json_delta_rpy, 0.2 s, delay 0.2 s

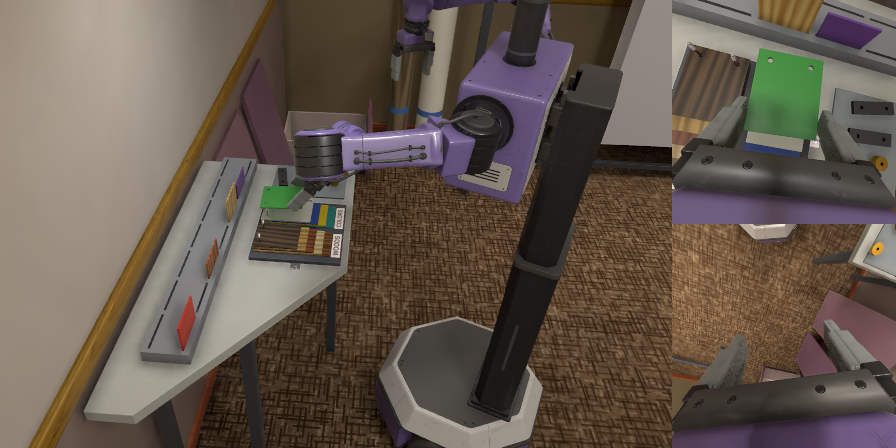R 383 -292 257, 0 0 -100, 62 79 0, 94. L 497 184 85, 56 23 -80, 43 -90 4, 88. Base. Camera -114 1199 935, 34 -70 -63, -89 -45 2

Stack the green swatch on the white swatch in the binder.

{"left": {"rotation": {"roll": 0.1, "pitch": -0.1, "yaw": -0.2}, "grip": 0.85}}
